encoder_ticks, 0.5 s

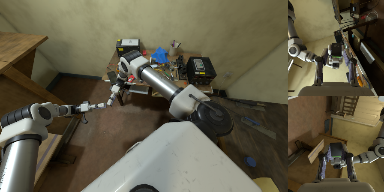R joints 92 -3 63 58 -92 -78, 519 -43 125, -52 82 -24, -32 8 94, 33. L joints 88 -5 59 70 -95 -82, 529 2 127, -43 -90 -7, 32 -8 -94, 46. Torso joints 690. Camera 113 -42 739, 43 -33 -84, -60 -80 0
3099,2016,2760,2703,1006,1161,33,3046,1989,2722,2846,962,1111,46,690

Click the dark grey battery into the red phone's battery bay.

3099,2016,2760,2703,1006,1161,0,3048,1983,2731,2850,967,1105,6,690
